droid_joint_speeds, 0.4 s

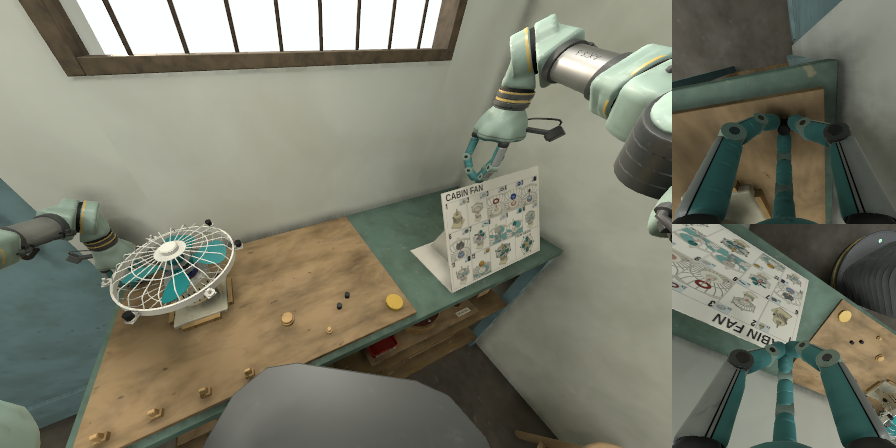R joints 116 19 -117 37 -103 123 32, 640 -263 335, 0 0 -100, -50 86 0, 0, tips 0 -6 147, 7 5 147, -6 6 147. L joints 90 70 -115 56 -99 82 10, 437 658 31, 0 0 -100, 63 77 0, 13, tips 0 14 147, 12 -7 147, -14 -8 147. Torso joints 348. Base. Camera 110 13 592, 76 10 -64, 13 -99 0

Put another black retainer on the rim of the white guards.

[0.00, 0.00, 0.00, 0.00, 0.00, 0.00, 0.00, 1.00, 0.000, 0.000, 0.000, 0.000, 0.000, 0.000, 0.000, 0.000, 0.000, 0.00, 0.00, 0.00, 0.00, 0.00, 0.00, 0.00, 1.00, 0.000, -0.026, -0.015, -0.035, 0.018, -0.022, 0.033, 0.018, -0.021, 0.000, 0.000, 0.000, 0.000]
